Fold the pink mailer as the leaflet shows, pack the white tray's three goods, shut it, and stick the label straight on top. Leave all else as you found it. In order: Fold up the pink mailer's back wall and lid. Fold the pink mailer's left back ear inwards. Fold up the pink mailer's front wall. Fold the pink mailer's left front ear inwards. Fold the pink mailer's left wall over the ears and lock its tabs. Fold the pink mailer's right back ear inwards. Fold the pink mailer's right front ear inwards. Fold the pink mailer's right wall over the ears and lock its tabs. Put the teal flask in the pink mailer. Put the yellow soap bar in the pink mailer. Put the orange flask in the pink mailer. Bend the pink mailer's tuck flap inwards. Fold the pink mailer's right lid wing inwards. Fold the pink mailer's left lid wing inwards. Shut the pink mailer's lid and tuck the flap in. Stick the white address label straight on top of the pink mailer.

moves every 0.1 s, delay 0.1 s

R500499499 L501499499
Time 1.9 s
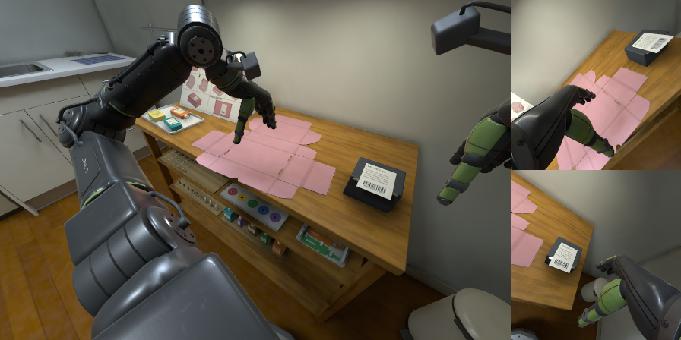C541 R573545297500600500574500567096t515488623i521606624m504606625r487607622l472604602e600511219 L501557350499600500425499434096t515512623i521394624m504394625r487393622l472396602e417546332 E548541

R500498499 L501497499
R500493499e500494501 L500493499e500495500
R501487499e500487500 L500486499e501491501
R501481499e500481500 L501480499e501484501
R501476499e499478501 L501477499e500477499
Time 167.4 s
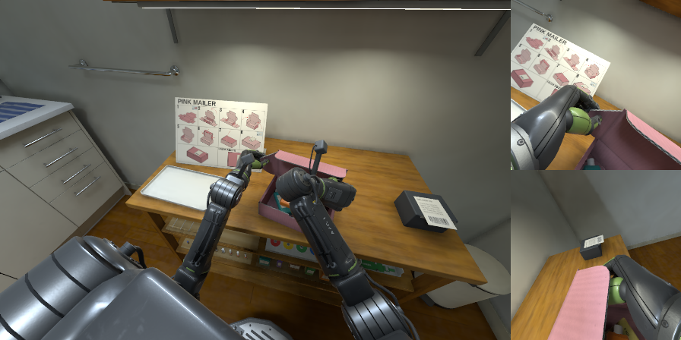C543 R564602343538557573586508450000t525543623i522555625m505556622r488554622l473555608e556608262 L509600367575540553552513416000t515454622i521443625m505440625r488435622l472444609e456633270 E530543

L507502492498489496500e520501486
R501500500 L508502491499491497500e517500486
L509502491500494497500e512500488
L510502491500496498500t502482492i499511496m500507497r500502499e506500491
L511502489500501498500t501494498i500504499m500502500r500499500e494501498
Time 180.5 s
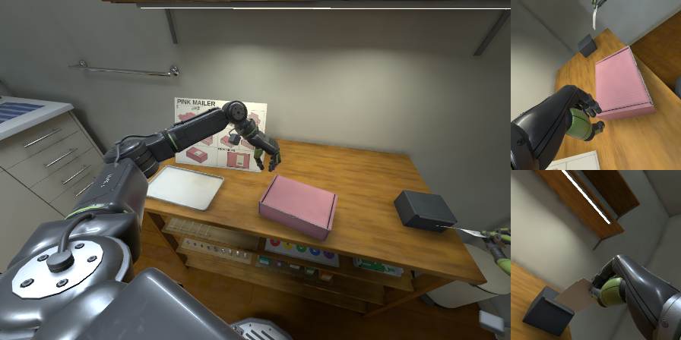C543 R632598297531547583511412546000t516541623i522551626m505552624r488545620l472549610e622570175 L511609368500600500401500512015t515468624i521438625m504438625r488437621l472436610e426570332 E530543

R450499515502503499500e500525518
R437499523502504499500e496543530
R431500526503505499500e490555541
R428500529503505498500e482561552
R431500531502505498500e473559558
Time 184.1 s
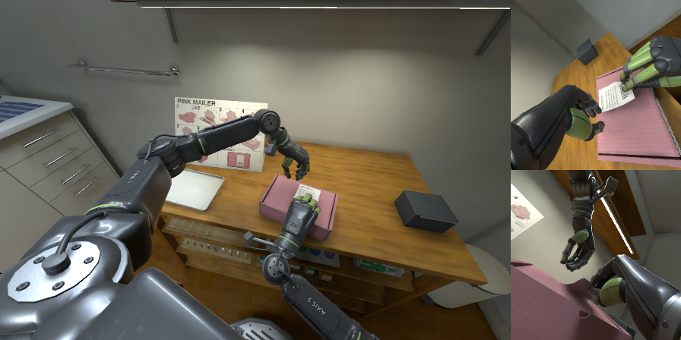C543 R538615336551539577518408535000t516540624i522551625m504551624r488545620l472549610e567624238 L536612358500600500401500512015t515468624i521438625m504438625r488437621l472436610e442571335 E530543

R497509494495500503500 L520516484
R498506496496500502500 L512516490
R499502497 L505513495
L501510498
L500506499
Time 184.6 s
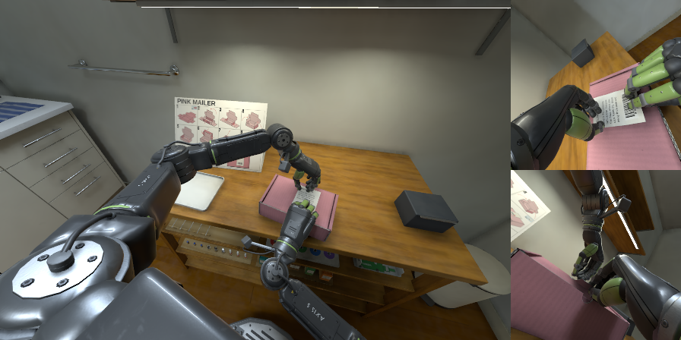C543 R537619334549546574521412542000t516540624i522551626m504551624r488547621l472549610e565625235 L544620352501600500401501512015t515468624i521438625m504438625r488437621l472436610e448576335 E530543

L500504499
L500503499
Rr501497499 L500503499500500501500m500499500
hold
hold
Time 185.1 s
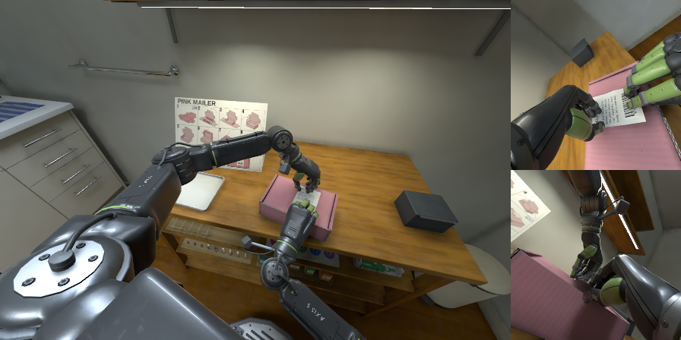C543 R537619334549546574521411542000t516540624i522551626m504551624r488546621l472549610e565625236 L544621353501600500401501512015t515469624i521439625m504438625r488437621l472436610e449576335 E530543

L499505499
Rt500510496i498493497m500497498r500498499 L499508499
R501498499t500503499i499498499m500499499r500499500 L499510499t501499501
R501497500t500499500i500501500m500501500r500501500l500501500 L499512499i500499501m499499501
R501496500t500497500i501503500m500503500r500504500l500504500 L499513499
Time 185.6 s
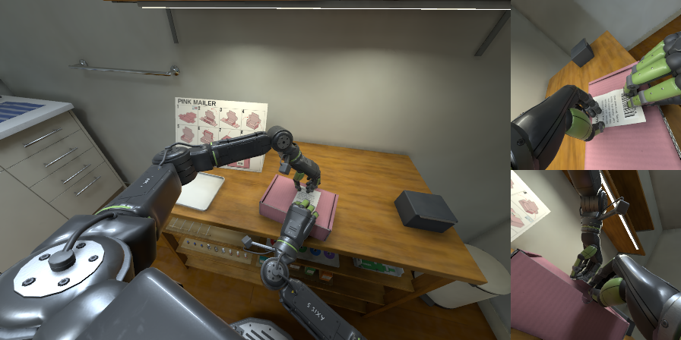C543 R537619335549546574521411542000t516539624i521552626m504551624r488546621l472549610e566625236 L544621353501600501401501512015t515468624i521439625m504438625r488437621l472436610e449577335 E530543

R501496501t500499500i501501500m500501500r500502500l500502500 Li500498500
R501496501t500498500i501503500m500503500r500503500l500503500 Li500498500m501500500
R502496501t500494500i500507500m500507501r500508500l500506500
R502497502t499487500i500514500m500512501r500517500l499515500 Lt500499500
R502497502t499491500i499507500m500507501r500511500l500511500
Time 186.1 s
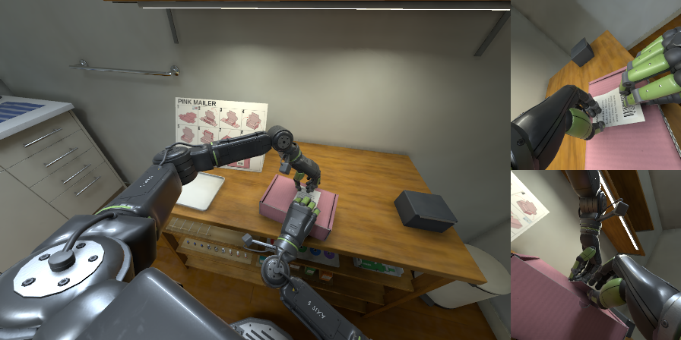C543 R537617335549546574521411541009t517533624i522557625m504557624r488554621l473555609e566625237 L544621353501600501401501512015t515468625i521438625m504438625r488437621l472436610e450577336 E530543

R502497501t498486500i499509500m500509501r500509500l500512500
R501497500t498489499r500507501l500508500
R500498498t498491499m500505500 Lm499500500
R498499494t497493500 Lt500500499
R495500489t497494500e501501496 Li499500500
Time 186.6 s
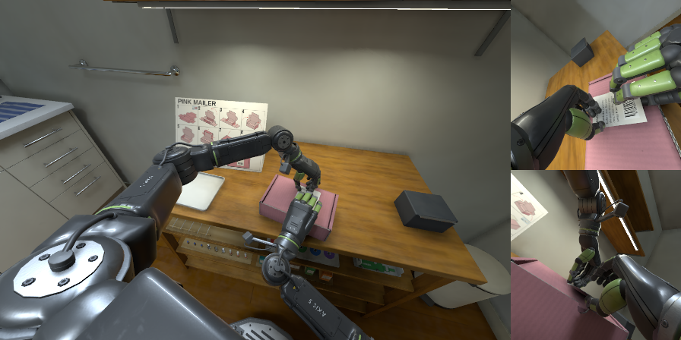C543 R538616335550546574521411541033t517521624i521569625m504569625r488569622l472571610e566625237 L544621353501600500401500512015t516469625i521438625m504438625r488437621l472436610e449577335 E530543

R492500484 Lt499499499i499500500
R491499478t496494500 Li500499500
R492496473t495487499i500507500m500507500r500508500l500507500 Lt497497499i501500500
R503489467t494482499i500510500m500510500r500510500l500511500 Lt497495499i500501500m500501500
R520483467t497483499r500509499 L498511500t498490498i500504499m500502500
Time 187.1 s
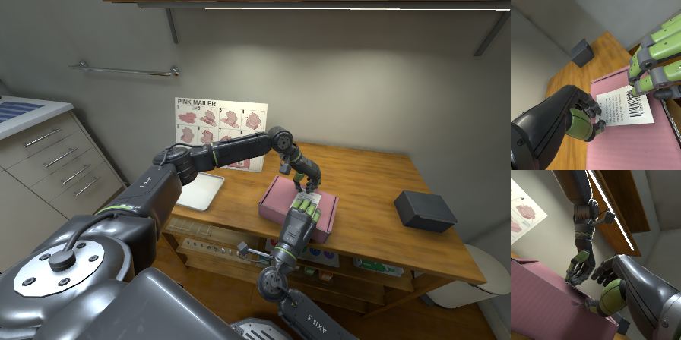C543 R535614327549546574521411541042t515516624i521573625m504573625r488573622l472575610e566626234 L545621353501600500401501512013t518468623i521440624m504439624r488437621l472436610e449577336 E530543

R531483471t500496500e532498478 L498504499t499488497i500505499
R538486478t503507501e536494480 L497497498m500502500
R541488480t503509501e537491478 L495493495t499509503i500496502m500497502
R540488479500500500500t502507501 L494491490i500494502
R539489479 L491493480m500497501
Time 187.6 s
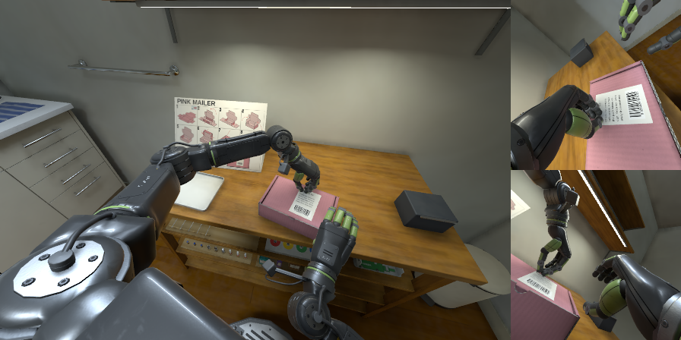C543 R555606312549547574521412542051t515513624i521579625m504579625r488580621l472582610e585623218 L542620350500600500401500512011t516465624i521440625m504439626r488437621l472436610e447576335 E530543

R536491482 L489497475
R531494485e527486480 L491502481
R523496489e520487485 L496506491
R513498494 L498510497
R504499498 L499509499
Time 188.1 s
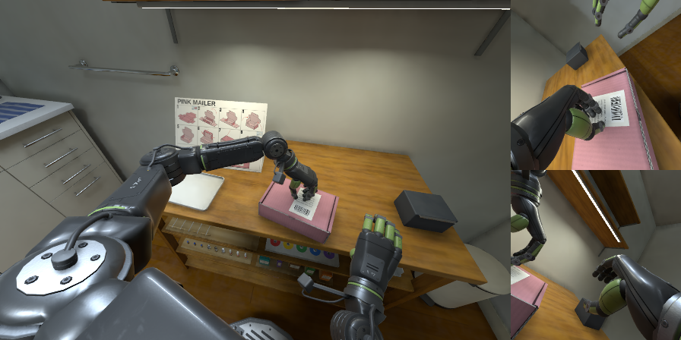C543 R569604305549546574521412542050t515514625i521579625m504579625r488580621l472582610e597618209 L539621343500600500401500512015t515468625i521438626m504438626r488437621l472436610e441577334 E530543

L499507499
L499506499
L498499498
L497493495
L494491487m501500500e490494500
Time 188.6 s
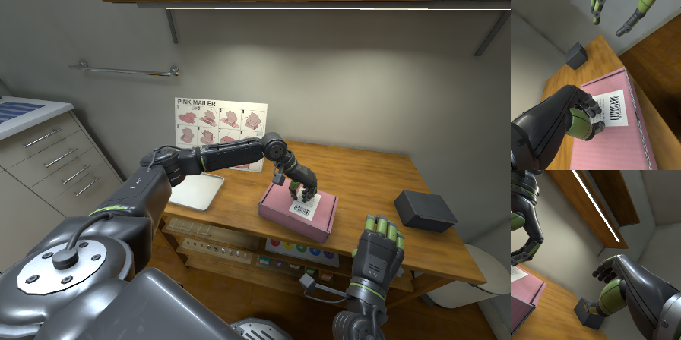C543 R569604305549547574521412542050t515514625i521579625m504579625r488580621l472582610e598617208 L539621343500600500401500512015t515468625i521438626m504438626r488437621l472436610e441577334 E530543

L490494479e487495499
L490500481
L494505488
L498509495m499500500
L499510498
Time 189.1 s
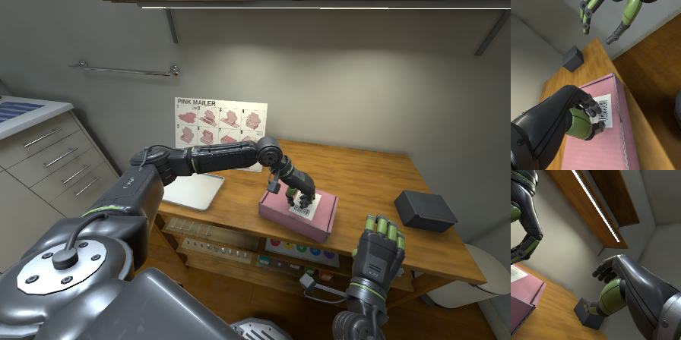C543 R569604305549546574521412542050t515514625i521579625m504579625r488580621l472582610e598617208 L535621336500600501401500512015t515469625i521438626m505438626r488437621l472436610e436576333 E530543

L500507499
L499506499
L499502499t499499500
L499497499t499505500i500494500m500493500r500495500l500494500
L500490499t500519499i500484499m501480499r500483500l500487500
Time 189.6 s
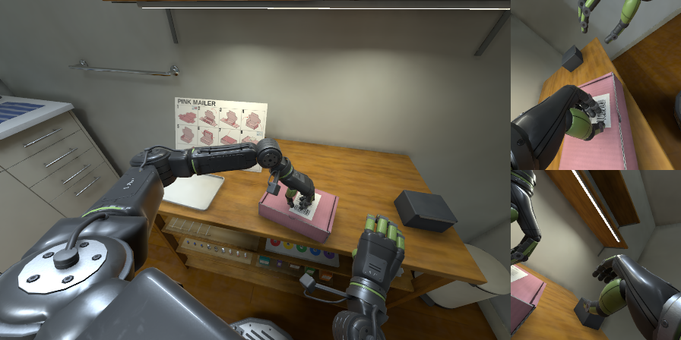C543 R569604306549546574521412542050t515514625i521579625m504579625r488580621l472582610e598617208 L535621336500600500401500512015t515469625i521438625m504438625r488437621l472435610e436577333 E530543

L498481500i500481499l500487500
L485473505t500511500i500488500m500490500l500489499
L470469513i500496500
L459470519
L454475521t500499500i500501500m500501500
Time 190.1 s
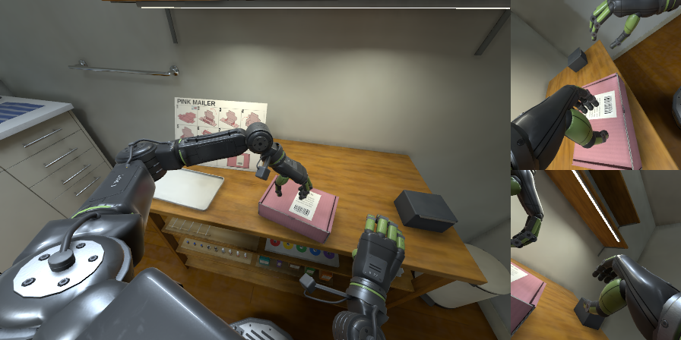C543 R569604305549546574521412542050t515514625i521579625m504579625r488580621l472582610e597617208 L526610340500600501401500512052t515487625i521420625m504420625r488420621l472419609e431572333 E530543

L452482520
L452487517e465487484
L452490514e466487482
L454491512500500500500e469488481
L461494509
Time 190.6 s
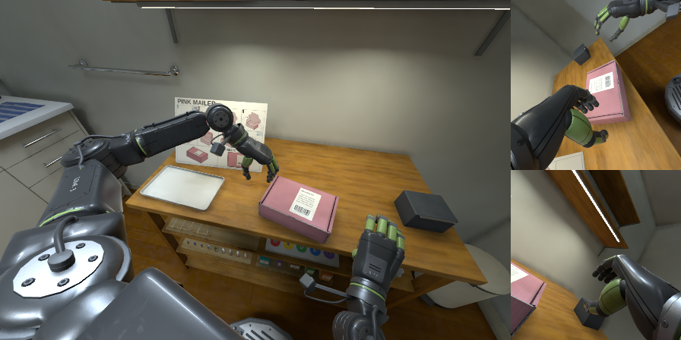C543 R570604305549546574521412542050t515514625i521579625m504579625r488580621l472582610e598617208 L501602350500600501401500512050t515486624i521421625m504420625r488420621l472418609e412565325 E530543

L471496506
L484498502
L496498500
hold
hold
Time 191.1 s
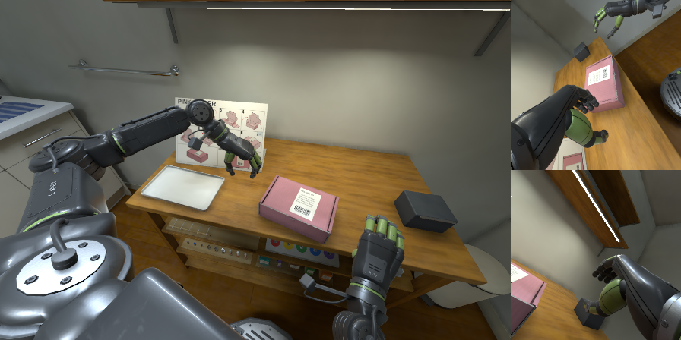C543 R570604305549546574521412542050t515514625i521579625m504579625r488580621l472582610e598617208 L490601353500600500401500512050t515486624i521421625m504421625r488420621l472418609e404562319 E530543

hold
hold
hold
hold
hold
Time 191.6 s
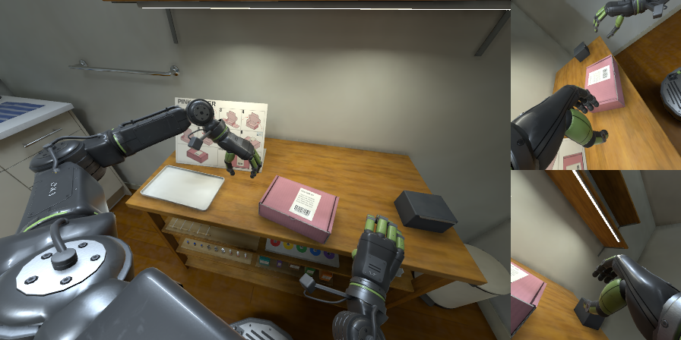C543 R570604305549546574521412542050t515514625i521579625m504579625r488580621l472582610e598617208 L490601353500600500401500512050t515486624i521421625m504421625r488420621l472418609e404562319 E530543

hold
hold
hold
hold
hold
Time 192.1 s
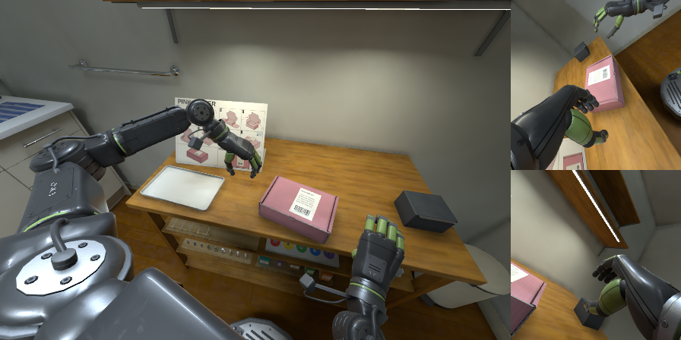C543 R570604305549546574521412542050t515514625i521579625m504579625r488580621l472582610e598617208 L490601353500600500401500512050t515486624i521421625m504421625r488420621l472418609e404562319 E530543

done
